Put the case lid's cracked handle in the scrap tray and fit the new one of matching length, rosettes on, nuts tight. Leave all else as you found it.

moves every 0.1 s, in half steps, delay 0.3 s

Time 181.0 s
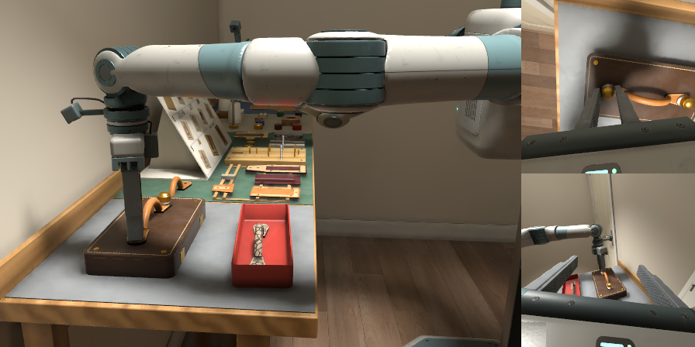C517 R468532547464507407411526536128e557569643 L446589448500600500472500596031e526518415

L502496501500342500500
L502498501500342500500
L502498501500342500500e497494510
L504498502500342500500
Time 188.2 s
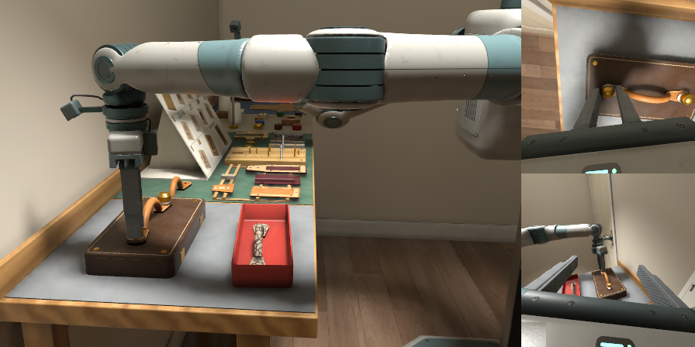C517 R468532547464507407411526536128e557569643 L446587448500600500486500599033e525517416

L503392499496500541500
L517384502495500543500
L531386506497500544500
L555412508495500543500
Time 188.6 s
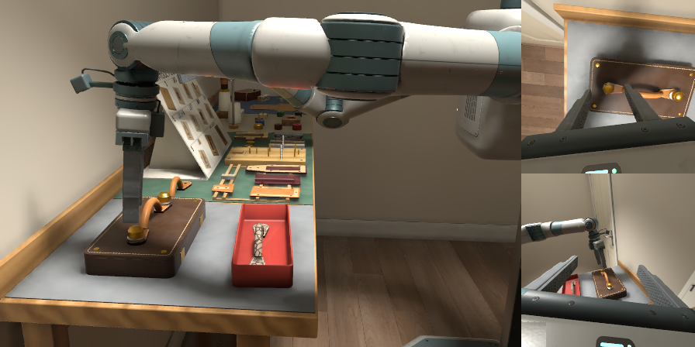C517 R468532547464507407411526536128e557569643 L445578447487599498486500599069e529513410

L572442510497500544500
L573470508496500537500
L561486509498500529500
L539494508
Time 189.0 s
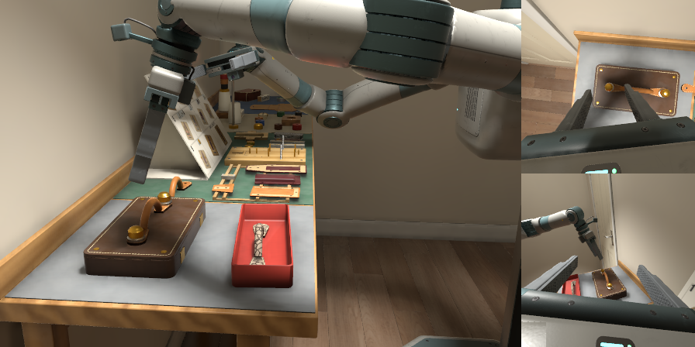C517 R468532547464507407411526536128e557569643 L450562448465593496486499599069e538507399

L522498505501500507500
L510498503
hold
hold
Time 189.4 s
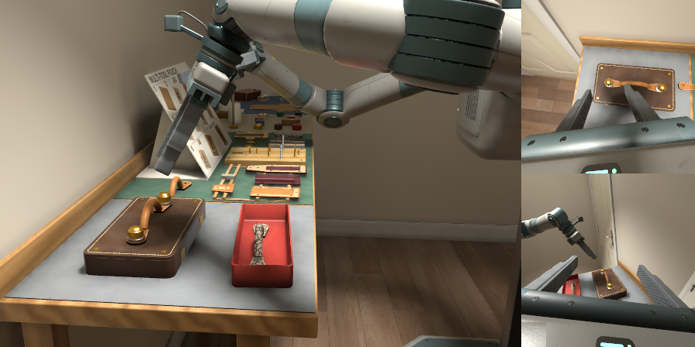C517 R468532547464507407411526536128e557569643 L459559449451587494486498599069e548508389

hold
hold
hold
hold
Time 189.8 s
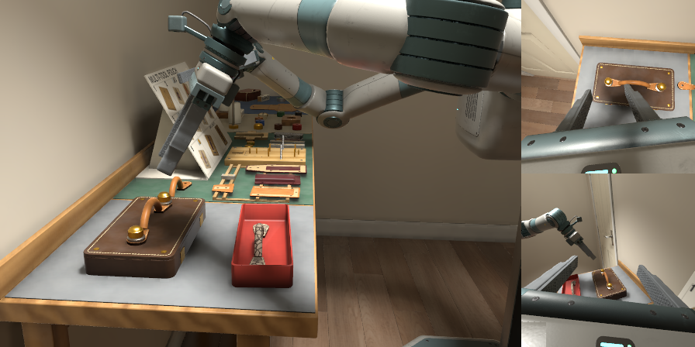C517 R468532546464507407411526536128e557569643 L459559449451587495486498599069e548508388

hold
hold
hold
hold
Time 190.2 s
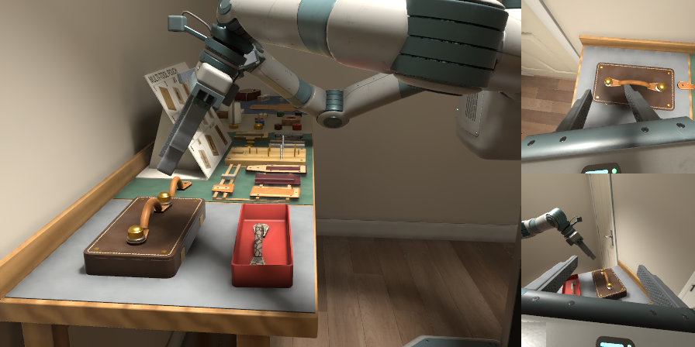C517 R468532546464507407411526536128e557569643 L459559449451587495486498599069e548508388

done
